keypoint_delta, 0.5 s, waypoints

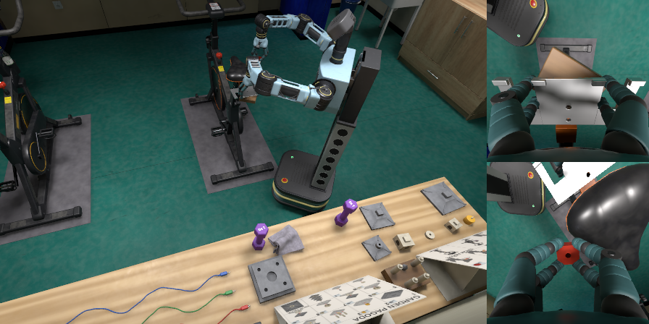R 142 981 1609, 1 100 -1, -97 1 24, 10, tips 19 -13 131, 19 14 131, -19 14 131, -19 -13 131. L 83 1123 1436, -3 100 2, -95 -2 -31, 91, tips 20 55 131, 19 -52 132, -19 -52 132, -19 55 132. Base. Camera 1206, 3 78 62, 100 -4 0

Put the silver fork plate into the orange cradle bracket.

R406525501489499493506499510t499501500i500498500m500497500r500502499 L497510501518503509490498499t498473501i500539497m500540497r500457498 B500500500
